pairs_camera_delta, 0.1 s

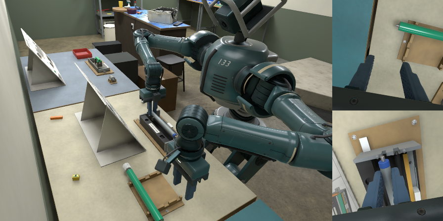R -65 6 1083, -6 84 54, 85 -24 47, 15. L 45 202 609, -6 85 53, -52 -48 71, 44. Base. Camera 657, 5 -85 -53

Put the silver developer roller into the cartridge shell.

R: position x=+0 y=+3 z=+3 rotation rx=-0.5 ry=+0.2 rz=-0.4 grip=-15 | L: position x=+0 y=+0 z=+0 | base forward=+0 left=+0 turn_left=+0.0
